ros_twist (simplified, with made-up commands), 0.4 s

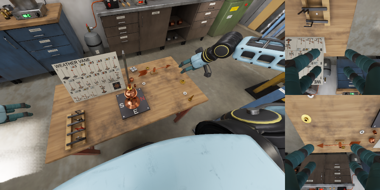R 440 -421 295, 50 0 -87, 0 100 0, 64, tips 19 -40 131, 19 40 131, -19 40 131, -19 -40 131. L 440 419 294, 50 0 -87, 0 100 0, 43, tips 18 29 131, 19 -30 131, -19 -29 131, -19 29 131. Base. Camera 117 -24 678, 51 -18 -84, -34 -94 0

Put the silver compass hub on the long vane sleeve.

right_twist: {linear: {x: 0.000, y: 0.002, z: 0.001}, angular: {x: 0.00, y: 0.00, z: 0.00}}
right_gripper: {position: 0.064}
right_thumb: {thumb_x: 0.000, thumb_y: 0.000, thumb_z: 0.000}
right_index: {index_x: 0.000, index_y: 0.000, index_z: 0.000}
right_middle: {middle_x: 0.000, middle_y: 0.000, middle_z: 0.000}
right_ring: {ring_x: 0.000, ring_y: 0.000, ring_z: 0.000}
left_twist: {linear: {x: -0.001, y: 0.002, z: 0.000}, angular: {x: 0.00, y: 0.00, z: 0.00}}
left_gripper: {position: 0.043}
left_thumb: {thumb_x: 0.000, thumb_y: 0.000, thumb_z: 0.000}
left_index: {index_x: 0.000, index_y: 0.000, index_z: 0.000}
left_middle: {middle_x: 0.000, middle_y: 0.000, middle_z: 0.000}
left_ring: {ring_x: 0.000, ring_y: 0.000, ring_z: 0.000}
cmd_vel: {linear: {x: 0.003, y: -0.006}, angular: {z: 0.032}}
